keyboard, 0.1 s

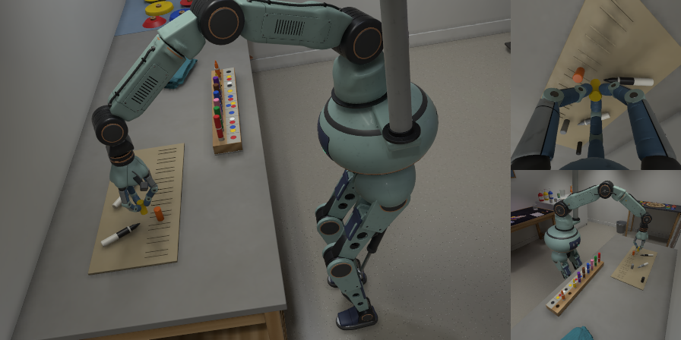R -420 851 927, 0 100 0, -99 0 -15, 13, tips 0 -15 145, 12 7 146, -12 8 146. Base. Camera 1720, -9 64 76, 99 13 0

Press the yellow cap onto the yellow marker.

> d2 r9 w26 q3 z4
